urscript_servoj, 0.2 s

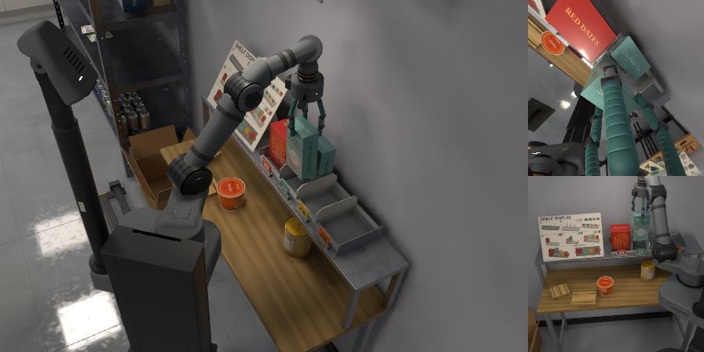R joints -8 49 33 48 -39 115 -122, 540 -267 535, 5 -6 -100, 67 -74 8, 86. Torso joints 943. Base. Camera -748 -391 1512, 72 14 -68, 23 -97 4
servoj([-0.1381, 0.8573, 0.5793, 0.8453, -0.6801, 2.0134, -2.1281])
rq_move(84)
set_torso([0.943])
set_base([0.000, 0.000, 0.0000])

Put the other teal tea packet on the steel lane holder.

servoj([-0.1417, 0.8620, 0.5764, 0.8487, -0.6791, 2.0114, -2.1265])
rq_move(89)
